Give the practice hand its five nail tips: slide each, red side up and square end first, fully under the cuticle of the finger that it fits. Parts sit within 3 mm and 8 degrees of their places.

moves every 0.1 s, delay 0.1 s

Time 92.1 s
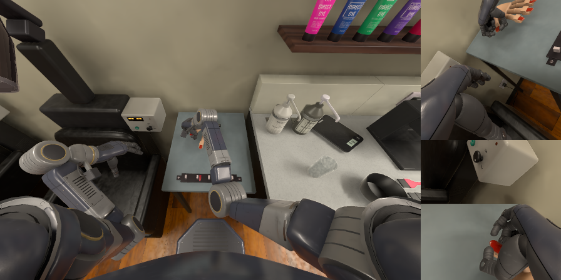C554 R473649366500600500428500569011t517529607i518565608m506544573r490540565l479538558e512612276 L418626315500600500447500415096t515512623i521394624m504394625r488393622l472396602e433630254 E500554

Rt500505500l500501502
Ri500494500
Rt500501500i501494500
Rt500497500i501494500
Ri501494499
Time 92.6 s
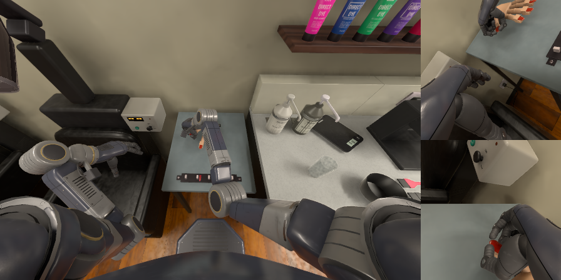C554 R473649366500600500428500569003t517532607i519557609m506544574r490540566l478539560e512612276 L418626315500600500447500415096t515512623i521394624m504394625r488393622l472396602e433630254 E500554

Rt500501499i500498498
Rt501508497i501494496m500500498r500500498l500500498
Rt501506497i501497497m500500497r500500497l501500497
Rt500504499i501497499m500500497
Rm500500497r500501498l500501498
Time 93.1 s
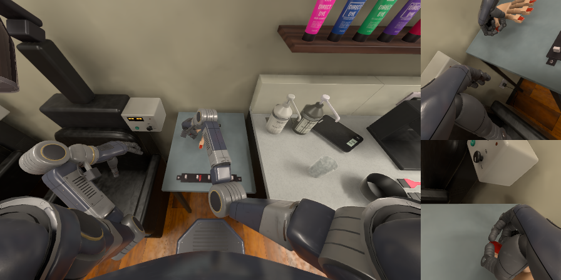C554 R473649366500600500428500569000t518535605i519554607m506544571r490540563l479539557e512612276 L418626315500600500447500415096t515512623i521394624m504394625r488393622l472396602e433630254 E500554

Rt499502500r500501498l500501499
Ri500497498
Rt500504499i500496498
hold
hold
R502499501
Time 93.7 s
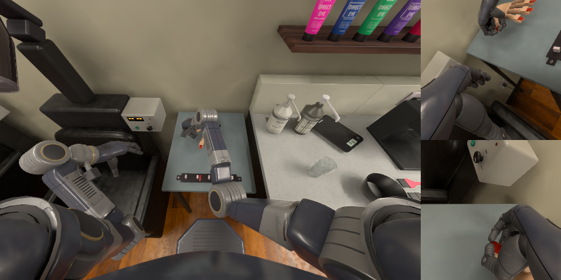C554 R473649366500600500428500569000t518535606i519554608m506544569r490541562l479540556e512612276 L418626315500600500447500415096t515512623i521394624m504394625r488393622l472396602e433630254 E500554

R503499503
R505499505501501500500m500500501
R508499507
R510499508
R513499510
